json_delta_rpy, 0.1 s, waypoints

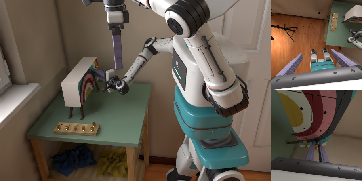R 495 -575 942, 56 -83 0, 0 0 100, 16. L 371 28 1275, 0 0 -100, 0 -100 0, 128. Base. Camera 386 891 1630, -7 -87 -49, -99 10 -4

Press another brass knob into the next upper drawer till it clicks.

{"right": {"position": {"x": 4.5, "y": 3.6, "z": 0.1}, "rotation": {"roll": -0.1, "pitch": 0.2, "yaw": 0.8}, "grip": 0.00}, "left": {"position": {"x": 1.1, "y": -0.4, "z": -0.2}}, "base": {"forward": 0.1, "left": 0.0, "turn_left": 0.0}}
